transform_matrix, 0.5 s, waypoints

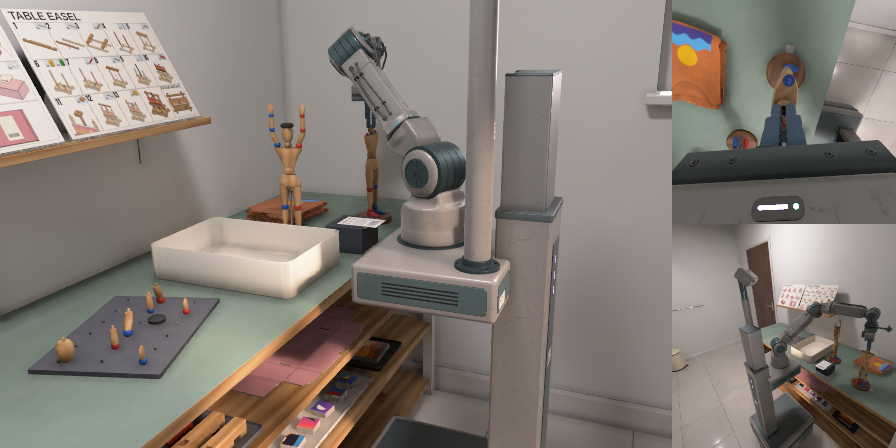R 415 -496 310, 3 -7 -100, -97 -25 -1, 5. Base. Camera -361 1367 564, 42 -86 -27, -90 -43 -3
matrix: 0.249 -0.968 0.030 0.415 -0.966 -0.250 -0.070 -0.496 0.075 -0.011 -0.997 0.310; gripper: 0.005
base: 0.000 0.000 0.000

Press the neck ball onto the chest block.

matrix: 0.249 -0.968 0.030 0.415 -0.966 -0.251 -0.070 -0.496 0.075 -0.011 -0.997 0.294; gripper: 0.000
